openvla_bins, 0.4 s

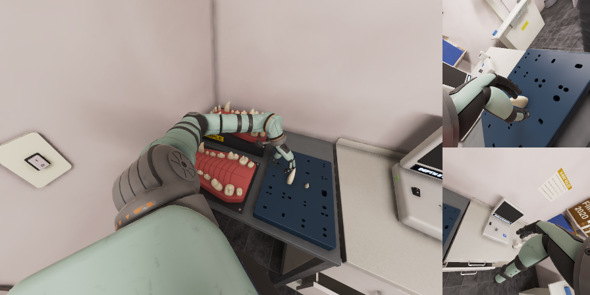R 462 -11 -14, 0 72 69, 85 -36 38, 81, tips 13 -10 103, 18 89 104, 3 90 105. L 254 83 656, -1 73 69, -79 -43 45, 33, tips 12 -17 105, 20 -62 105, 6 -62 106. Base. Head 58 44. Camera 608, 0 -72 -69

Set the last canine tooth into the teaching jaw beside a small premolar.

128 128 128 128 128 128 255 128 128 128 128 128 128 128 128 128 174 146 137 128 100 100 104 128 128 128 128 128 128 128 128 128 128 128 128 128 128
